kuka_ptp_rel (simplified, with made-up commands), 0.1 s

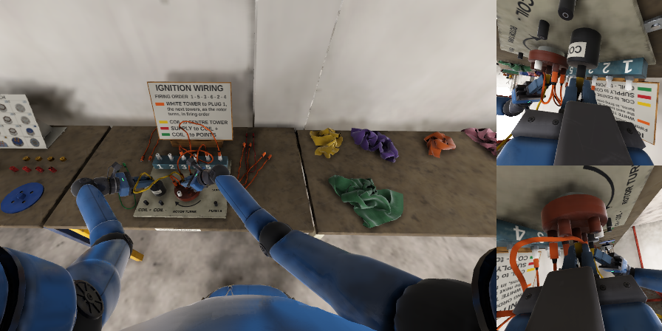R joints -36 33 55 40 -49 126, 566 279 101, 22 77 -59, -96 28 0, 13. L joints 45 31 57 56 -96 84, 569 441 105, 50 -67 -55, 80 59 1, 13. Torso joints 722. Base. Head 0 52. Camera 100 -4 816, 62 0 -79, 0 -100 0

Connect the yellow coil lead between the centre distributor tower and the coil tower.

R: PTP_REL {A1 -0.02, A2 -0.81, A3 2.70, A4 -0.97, A5 -1.34, A6 1.48}
R: GRIP(0.0)
L: PTP_REL {A1 0.08, A2 -0.78, A3 2.65, A4 0.18, A5 -1.05, A6 1.38}
L: GRIP(0.0)
